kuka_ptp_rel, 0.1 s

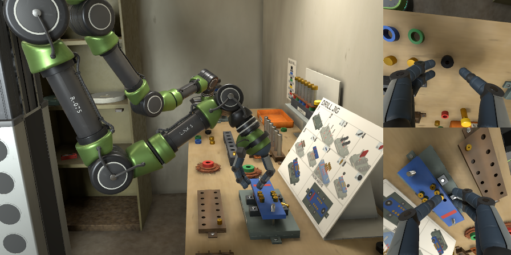R joints -18 11 109 -28 -90 -139, 548 -120 106, 0 1 -100, -87 50 1, 19, tips 0 -19 145, 12 18 147, -12 18 146. L joints 42 26 78 -28 -75 -134, 485 656 57, 1 0 -100, 4 100 0, 45, tips 0 32 145, 12 -31 147, -12 -31 147. Torso joints 666. Base. Camera 372 -987 531, 2 96 -29, 100 -3 -4

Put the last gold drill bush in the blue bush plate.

R: PTP_REL {A1 0.76, A2 -3.06, A3 1.97, A4 0.89, A5 0.63, A6 -0.09}
L: PTP_REL {A1 -0.01, A2 0.04, A3 -0.10, A4 -0.01, A5 0.04, A6 0.03}
L: GRIP(46.0)
